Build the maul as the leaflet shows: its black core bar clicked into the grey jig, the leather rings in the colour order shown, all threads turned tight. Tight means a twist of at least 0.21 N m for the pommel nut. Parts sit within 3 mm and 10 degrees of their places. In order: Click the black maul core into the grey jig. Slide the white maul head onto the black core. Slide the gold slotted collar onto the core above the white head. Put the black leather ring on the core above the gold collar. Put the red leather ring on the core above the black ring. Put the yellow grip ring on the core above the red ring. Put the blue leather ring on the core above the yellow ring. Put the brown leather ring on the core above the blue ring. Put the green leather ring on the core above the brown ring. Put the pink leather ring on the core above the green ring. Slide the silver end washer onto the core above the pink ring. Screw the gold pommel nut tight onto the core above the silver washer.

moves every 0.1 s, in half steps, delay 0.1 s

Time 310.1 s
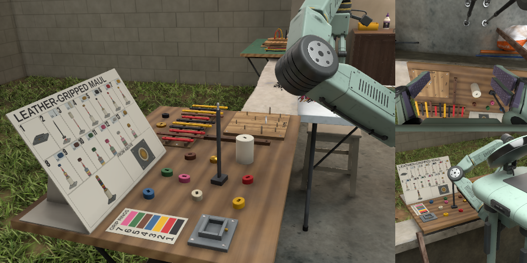C522 R592557498500600500476500403120e553539429

hold
R500494500
R500484500e500484500
R500472500e500472500
R500474500e498470500
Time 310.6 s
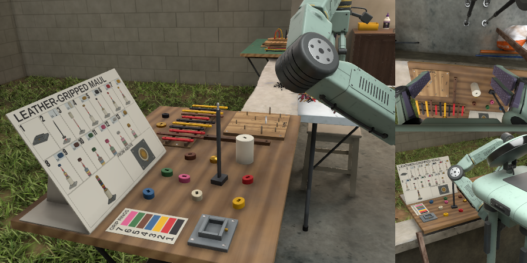C522 R592554498500600500476500403120e553538429

R500486500
hold
hold
hold
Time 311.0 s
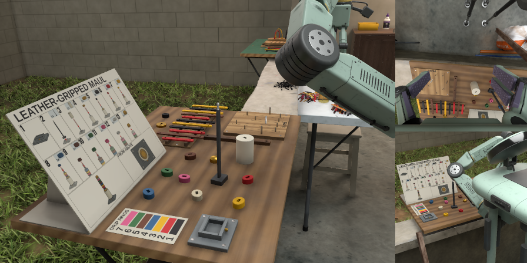C522 R592551498500600500476500403120e553534429

hold
hold
B500498501
B501494503
B502489505
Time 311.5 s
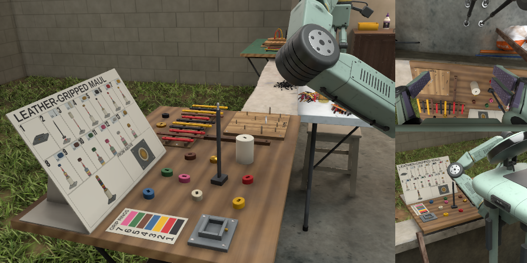C522 R592551498500600500476500403120e553534429

B503484507
B503480508
B504475510
B505471513
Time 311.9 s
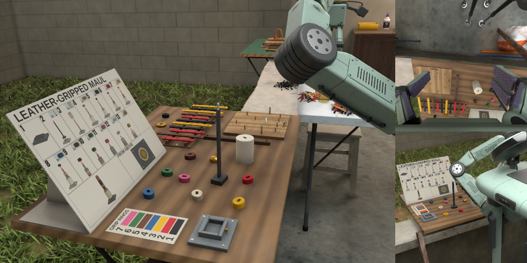C522 R591551504500600500479500402120e554534433

B506468515
B506465516
B507461517
B507459518
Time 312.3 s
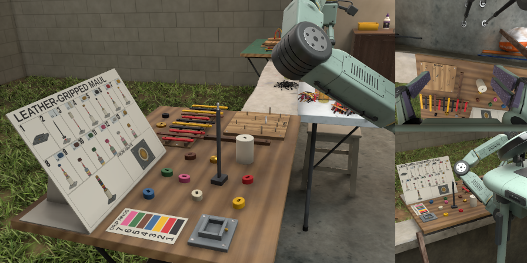C522 R588551514500600500483500401120e554534441

B508458518
B508458519
B508456520
B508456519
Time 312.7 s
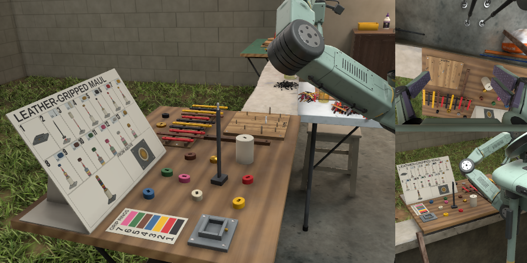C522 R583551527500600500489500401120e553534452

B507457518
B507458519
B507460518
B507463516
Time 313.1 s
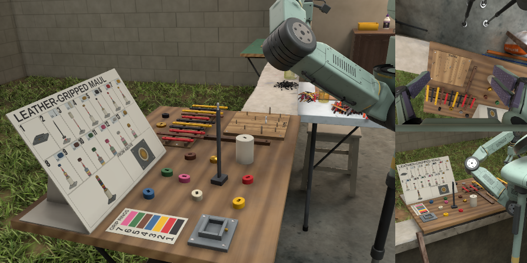C522 R578551540500600500494500400120e553534463

B506465515
B506469514
B505473512
B504476511
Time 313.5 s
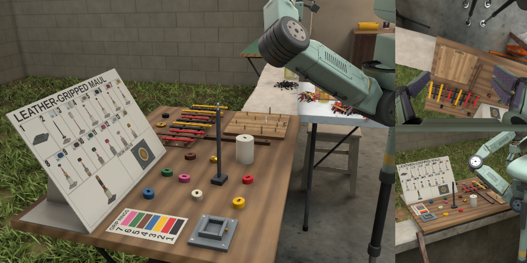C522 R574551549500600500498500400120e552534472

B503480509
B503485507
B502490504
B501495502
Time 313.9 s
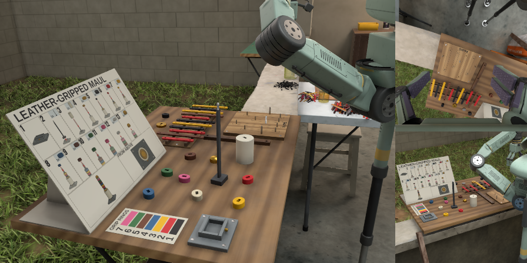C522 R571551555500600500501500400120e551534478

hold
hold
hold
hold
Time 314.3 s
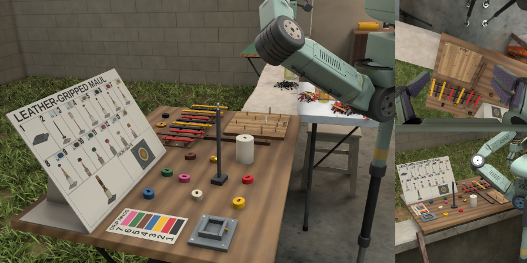C522 R571551555500600500501500400120e550534478

R498500498500500500496
R490502482500494498500
R477502464500488498489e510504457
R462504442501482496500e523504429
R452504424501476496485e533506412
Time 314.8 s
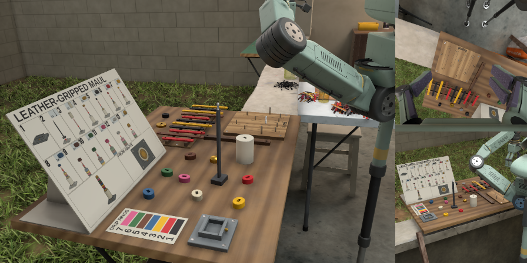C522 R568552551501600500506500400113e551535474

R446506413501472494500e540508405
R443504409501472494484e548506408
R441506408501472494500e555504415
R443506409501472494488e558504424
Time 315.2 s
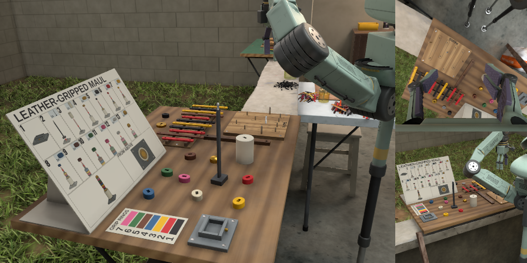C522 R558553534505600502524501403092e559536454

R443506409501470496500e556504433
R443504409501470496485e555500443
R441506408501470496500e554498451
R442506411501472496486e548498461
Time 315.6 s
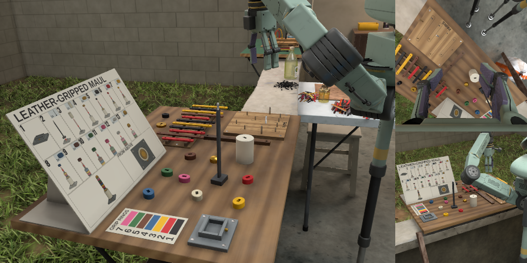C522 R545554514508600505545501410077e572538439

R442506411501472496500e545498468
R442506411503472496485e538498475
R442506411503470496500e531498480
R440504410503470496485e524496487
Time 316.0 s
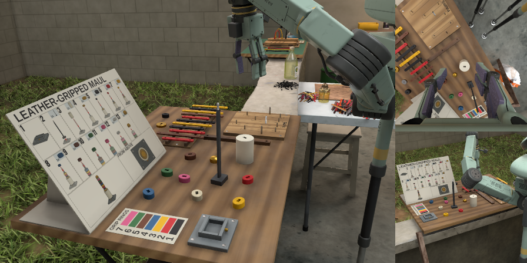C522 R533555495511599509562500422059e581538432

R440504410503472496500e517496492
R442506411503472496487e511496496
R444506415502472498500e506494501
R448506424502474500491e499494504
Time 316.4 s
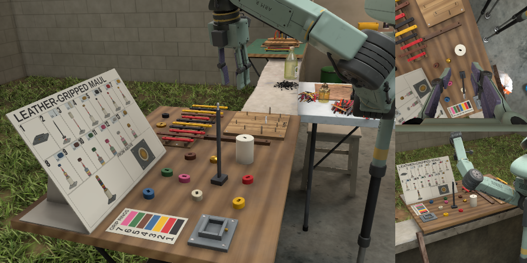C522 R521556475512598514578500437041e585537430

R458504439502480500500e495496505
R470502457500486500500e493496505
R485500480e493496505
R495500495500498502500e500498502
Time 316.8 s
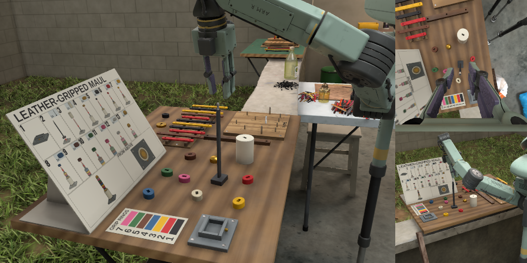C522 R512557462511598518586500449032e584537431

hold
R500500502
hold
hold
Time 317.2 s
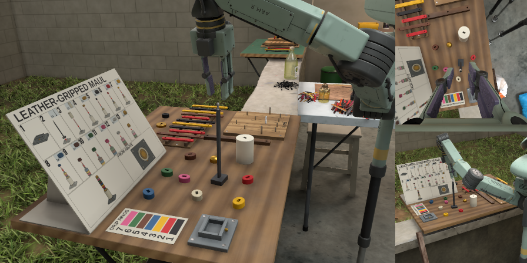C522 R511557461510598518587500450032e584536431

hold
R498516500
R498534502
R498550500500498498500
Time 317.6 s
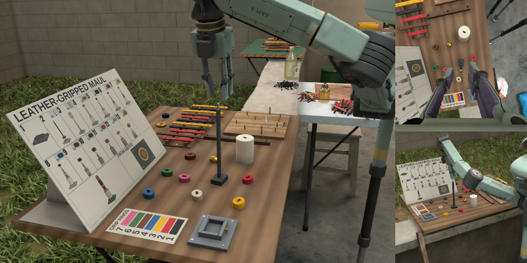C522 R511560461510598518587500450032e584537430

R496560499
R498560500
R498556502
R500552500
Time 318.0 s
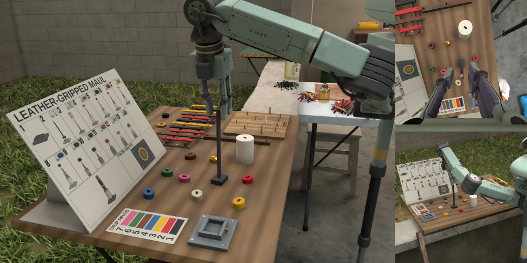C522 R511572461511598518587500451032e585543427

R500548500
R500548500e508516487
R500546500
R500540500
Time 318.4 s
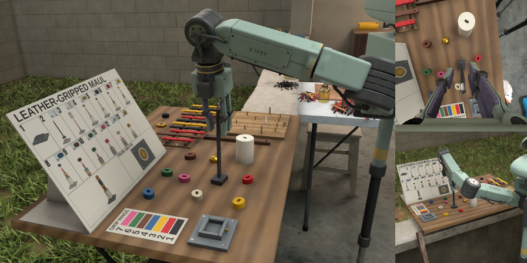C522 R510582461511598518587500451032e586548424

R500536500
R500520500
R500506500
hold
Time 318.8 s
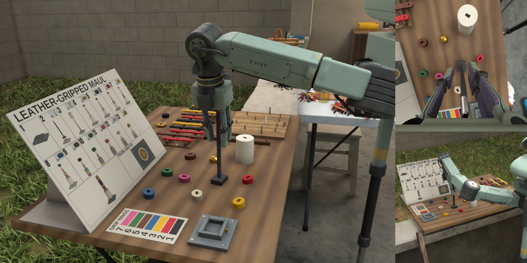C522 R511588461511598518587500451032e587551422

R500500500500500500468
hold
hold
hold
hold
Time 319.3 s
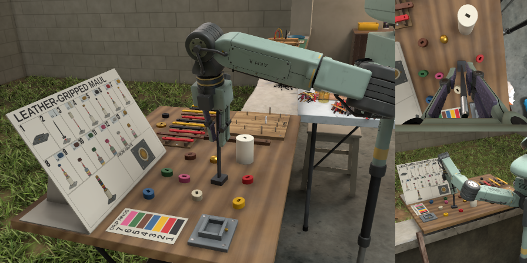C522 R511588461511598518587500451017e587551422

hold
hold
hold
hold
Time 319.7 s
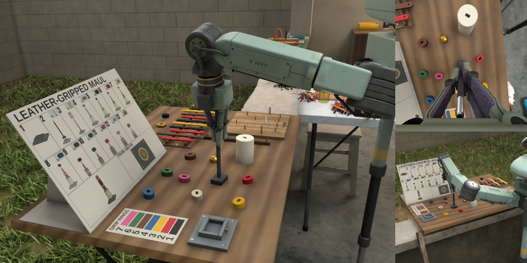C522 R511588461511598518587500451006e587551422

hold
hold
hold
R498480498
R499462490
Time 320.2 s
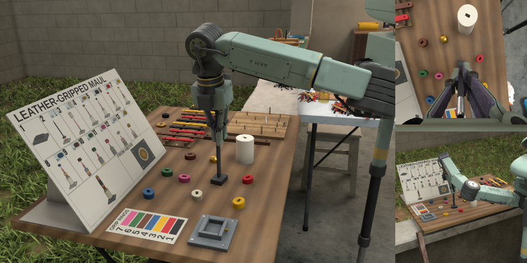C522 R511588461511598518587499451005e587551422

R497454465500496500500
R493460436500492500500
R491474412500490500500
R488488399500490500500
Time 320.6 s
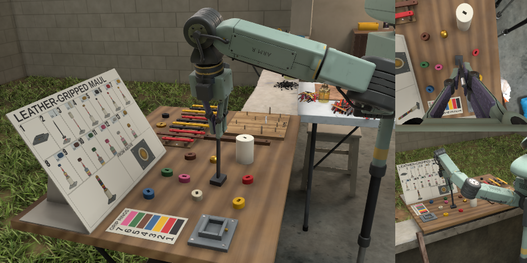C522 R509579452510598519589500454008e587548423

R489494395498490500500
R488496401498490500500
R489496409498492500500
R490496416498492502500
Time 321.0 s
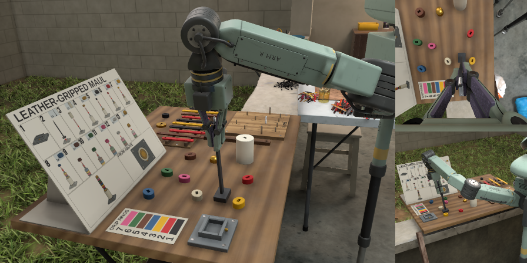C522 R507578430509598520592499461006e587549423

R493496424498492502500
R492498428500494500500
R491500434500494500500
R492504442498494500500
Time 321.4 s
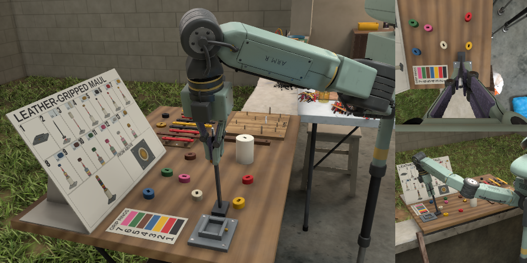C522 R505578414508598521594500466005e583549424

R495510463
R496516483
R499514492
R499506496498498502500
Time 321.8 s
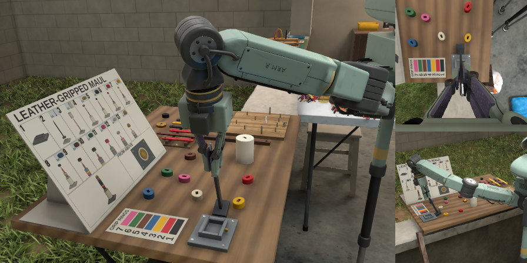C522 R505580408508597521595500467005e579550426

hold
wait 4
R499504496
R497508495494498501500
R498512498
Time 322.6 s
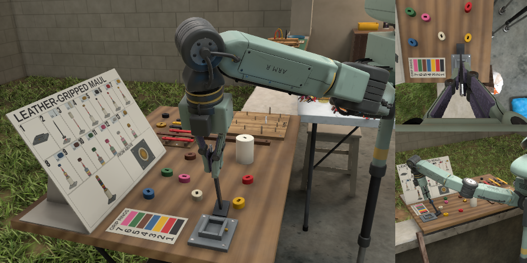C522 R505581407507597521595500468005e580551426

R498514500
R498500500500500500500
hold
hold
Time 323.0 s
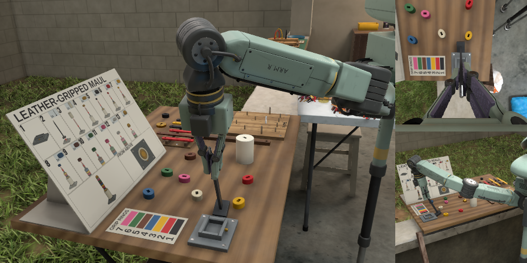C522 R504581406506598520595500469005e580550426

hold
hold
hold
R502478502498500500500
